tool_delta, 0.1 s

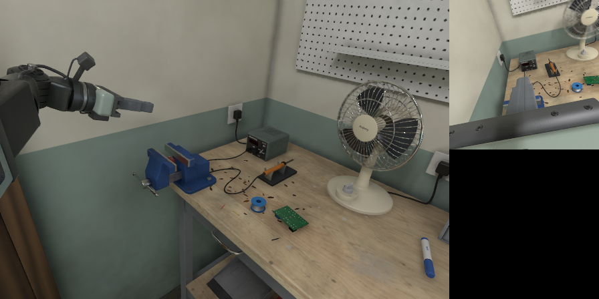R -187 237 672, 67 33 66, 70 0 -72, 0. Camera 550, 3 46 89, 100 -6 0

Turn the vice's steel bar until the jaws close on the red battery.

R483500506500500500501
